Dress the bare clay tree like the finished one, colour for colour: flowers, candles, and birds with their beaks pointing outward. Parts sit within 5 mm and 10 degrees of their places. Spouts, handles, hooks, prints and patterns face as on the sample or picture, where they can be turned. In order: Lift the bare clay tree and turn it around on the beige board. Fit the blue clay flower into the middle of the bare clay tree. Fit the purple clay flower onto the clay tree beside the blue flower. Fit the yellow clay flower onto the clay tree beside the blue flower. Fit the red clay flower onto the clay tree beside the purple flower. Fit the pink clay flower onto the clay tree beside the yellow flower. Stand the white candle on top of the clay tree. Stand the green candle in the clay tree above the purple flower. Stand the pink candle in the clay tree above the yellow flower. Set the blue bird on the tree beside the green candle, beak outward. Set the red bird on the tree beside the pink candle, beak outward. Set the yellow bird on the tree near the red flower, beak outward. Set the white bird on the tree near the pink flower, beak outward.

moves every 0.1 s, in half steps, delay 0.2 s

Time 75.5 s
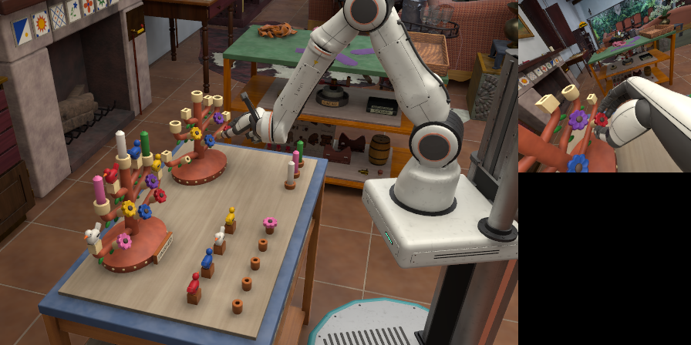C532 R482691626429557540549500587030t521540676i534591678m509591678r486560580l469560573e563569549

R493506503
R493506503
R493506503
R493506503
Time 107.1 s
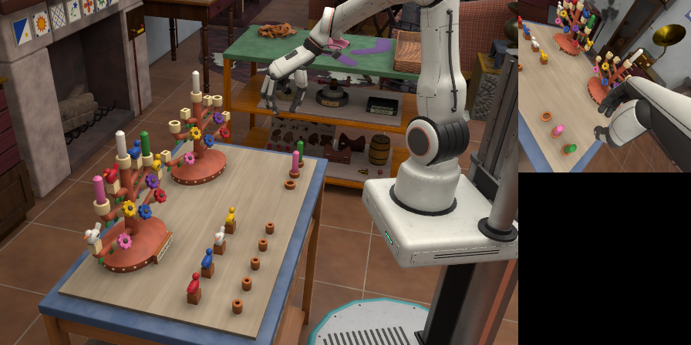C532 R526669620499600500401499484033t521539676i533593678m509594678r486557594l470556584e600555550

R539546498
R525530498
R512514498
hold
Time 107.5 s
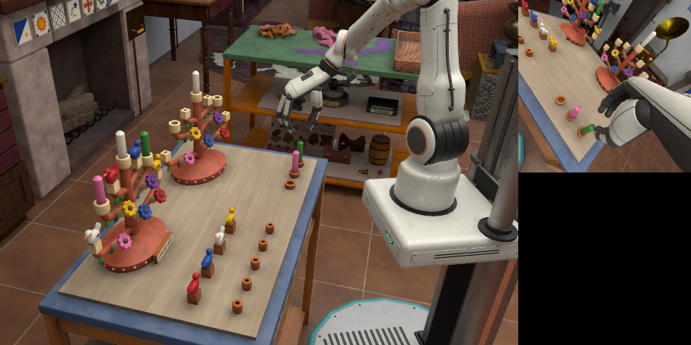C532 R538684620499600499401499486033t521539676i533593678m509594678r486557594l470556584e601556554

R498498500500500498500
hold
hold
hold
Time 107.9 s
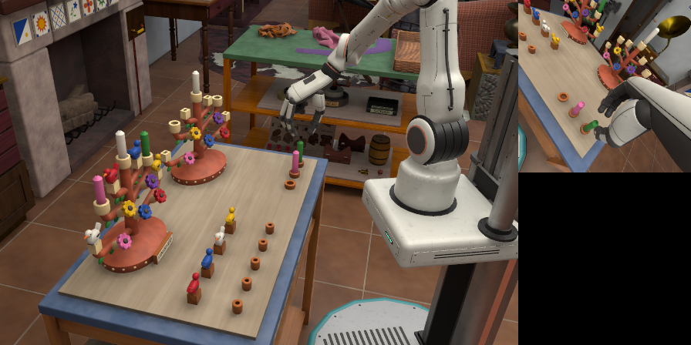C532 R539685620500600500401500486033t521539676i533593678m509594678r486557594l470556584e601556554

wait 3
R500516498m500501500
R500532500t500504500i500498500m500499500r500500499l500500499
R500546500t500501500r500501500l500500501
R500546500500500502500t500503500r500500499l501500500
